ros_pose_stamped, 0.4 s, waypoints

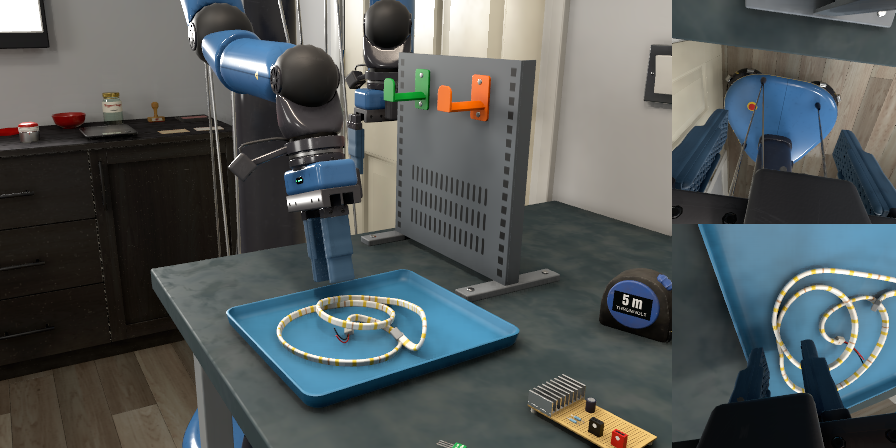R 694 -185 48, 30 1 -95, 95 9 30, 30. L 388 42 96, 0 0 -100, 0 -100 0, 94. Camera 1342 -460 323, -88 38 -30, 40 92 -1
right_pose: {position: {x: 0.6939, y: -0.1853, z: 0.0484}, orientation: {x: 0.665, y: 0.731, z: 0.107, w: 0.107}}
right_gripper: {position: 0.0304}
left_pose: {position: {x: 0.3879, y: 0.0421, z: 0.0960}, orientation: {x: 1.000, y: 0.001, z: 0.000, w: 0.001}}
left_gripper: {position: 0.0940}

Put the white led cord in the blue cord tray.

right_pose: {position: {x: 0.6789, y: -0.2212, z: 0.1042}, orientation: {x: 0.665, y: 0.731, z: 0.109, w: 0.109}}
left_pose: {position: {x: 0.3880, y: 0.0420, z: 0.0961}, orientation: {x: 1.000, y: 0.001, z: 0.000, w: 0.001}}
